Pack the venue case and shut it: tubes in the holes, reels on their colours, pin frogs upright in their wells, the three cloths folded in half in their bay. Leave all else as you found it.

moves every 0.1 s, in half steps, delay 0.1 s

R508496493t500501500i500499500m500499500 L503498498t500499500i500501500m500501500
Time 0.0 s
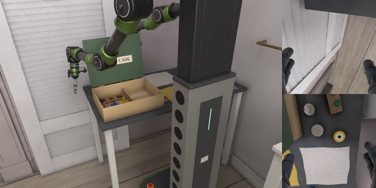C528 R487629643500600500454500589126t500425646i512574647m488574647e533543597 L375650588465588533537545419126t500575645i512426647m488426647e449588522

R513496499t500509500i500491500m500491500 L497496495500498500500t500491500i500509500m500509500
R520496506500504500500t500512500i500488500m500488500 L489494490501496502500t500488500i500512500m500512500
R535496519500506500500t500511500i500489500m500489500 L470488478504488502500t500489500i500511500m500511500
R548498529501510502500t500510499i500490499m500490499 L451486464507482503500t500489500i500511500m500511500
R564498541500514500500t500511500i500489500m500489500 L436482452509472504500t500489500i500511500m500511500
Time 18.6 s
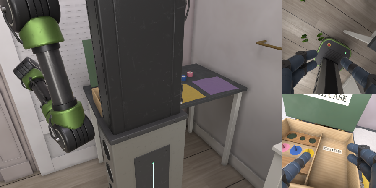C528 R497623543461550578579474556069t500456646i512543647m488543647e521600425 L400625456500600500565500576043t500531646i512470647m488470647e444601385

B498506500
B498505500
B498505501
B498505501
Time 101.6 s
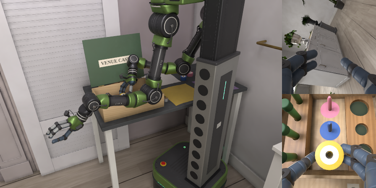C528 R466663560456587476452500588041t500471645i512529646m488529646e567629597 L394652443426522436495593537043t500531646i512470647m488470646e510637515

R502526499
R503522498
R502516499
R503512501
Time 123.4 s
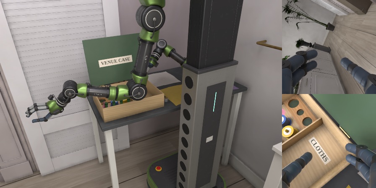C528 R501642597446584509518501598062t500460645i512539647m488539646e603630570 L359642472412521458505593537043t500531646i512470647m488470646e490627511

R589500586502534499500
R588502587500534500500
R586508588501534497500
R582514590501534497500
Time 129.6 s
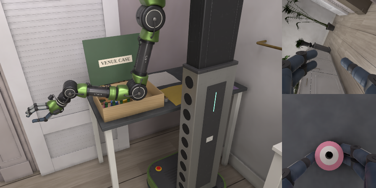C528 R598672668482587546593500537041t500471645i512528647m488529646e609630564 L359642472412521458505593537043t500531646i512470647m488470647e490627511

R502464499
R495450496
R472442489500494500500
R444444477500488500500
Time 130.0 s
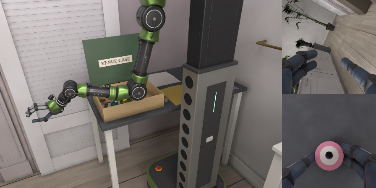C528 R598668668482587546593500537041t500471645i512528647m488529646e609630564 L359642472412521458505593537043t500531646i512470647m488470646e490627511

R417452466500480500500
R403460458500478500500
R393468455500476500500
R389472452498474501500
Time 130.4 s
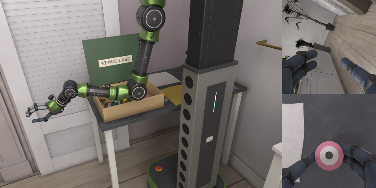C528 R585659663478587545589499545041t500471645i512528647m488529646e609630563 L359642472412521458505593537043t500531646i512470647m488470646e490627511

R388474450499472503500
R390474449499472503500
R394472445499472503500
R397468441501472502500
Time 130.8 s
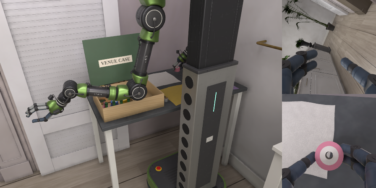C528 R566654655472587540581499558041t500471645i512528647m488529646e610630561 L359642472412521458505593537043t500531646i512470647m488470646e490627511

R401466433502472503500
R406466428503472505500
R410466421501472506500
R413466417501470506500
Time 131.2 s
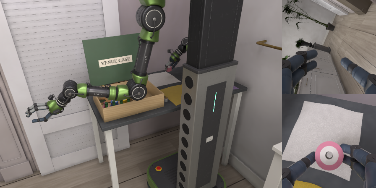C528 R548649645465586536571499571041t500471645i512528647m488529646e611630562 L359642472412521458505593537043t500531646i512470647m488470646e490627511

R417470412500470504500
R419472411500470504500
R419476409500470504500
R421478408501468506500
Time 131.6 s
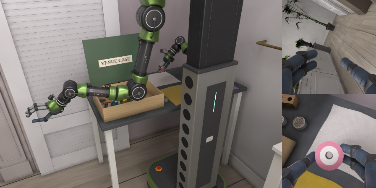C528 R532644630458585530558500582041t500471645i512528647m488529646e612630562 L359642472412521458505593537043t500531646i512470646m488470646e490627511

R421484408500468504500
R419488409500466504500
R419492409499464503500
R421496408499460503500
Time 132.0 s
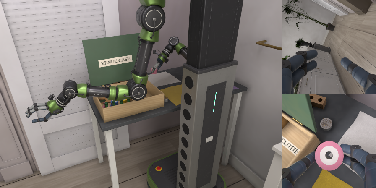C528 R518641614451584523542500591041t500471645i512528647m488529646e611630565 L359642472412521458505593537043t500531646i512470647m488470646e490627511

R426500409498458501500
R432502410498456501500
R433502412498456501500
R430502411498458501500
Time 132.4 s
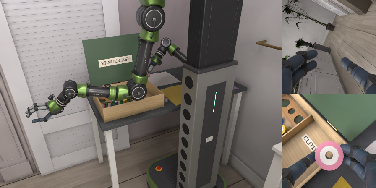C528 R504641598447584510519500598041t500471645i512528647m488529646e605630569 L359642472412521458505593537043t500531646i512470647m488470646e490627511

R425502410498460501500
R419504411500464500500
R410504416500470500500
R406506421500476500500
